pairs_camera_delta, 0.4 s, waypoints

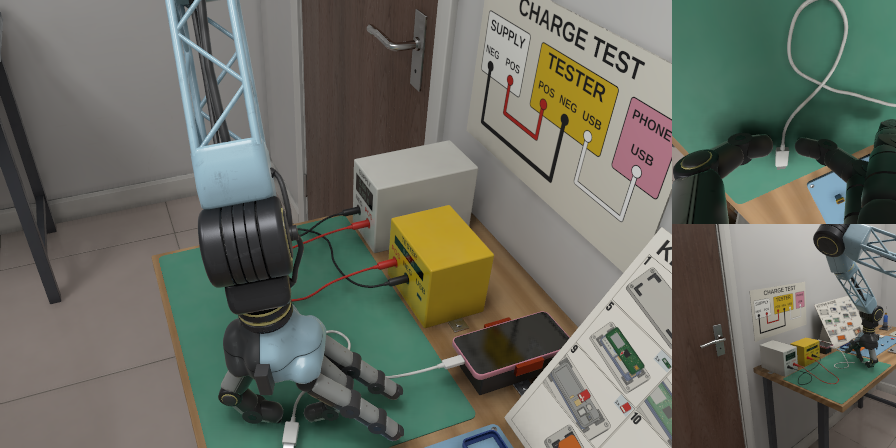R -52 240 817, 14 80 58, 99 -5 -16, 26, tips 0 -26 158, 30 122 159, 0 23 160, -30 124 157. Camera 692, 0 -80 -60

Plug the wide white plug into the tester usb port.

position x=+0 y=+0 z=+0 grip=-10 thumb thumb_x=+0 thumb_y=+5 thumb_z=+0 index index_x=+0 index_y=+3 index_z=-3 middle middle_x=+0 middle_y=-6 middle_z=+0 ring ring_x=+0 ring_y=+0 ring_z=+0
